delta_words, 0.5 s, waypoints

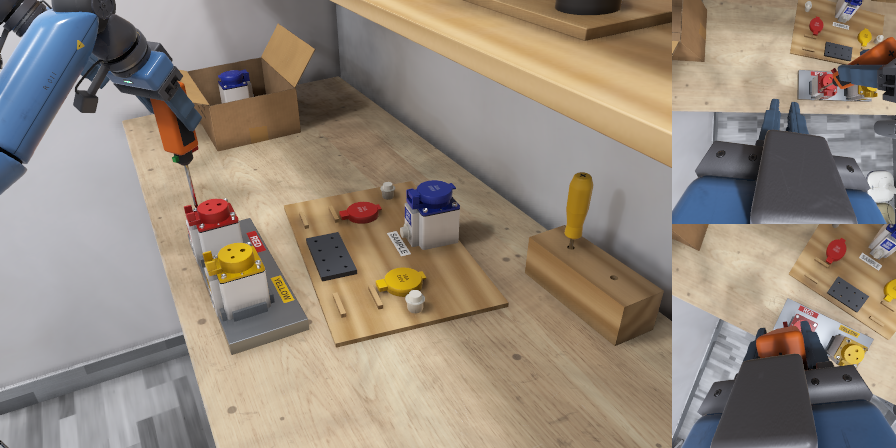R -270 349 887, 26 87 41, 84 0 -54, 46. L -412 305 982, 60 79 16, 25 0 -97, 15. Base. Camera 614, -4 54 84, 100 7 0

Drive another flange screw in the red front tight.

R down 18 away 2 tipnear 1 tipleft 1 close 16 L right 3 away 2 tipaway 0 B500500500
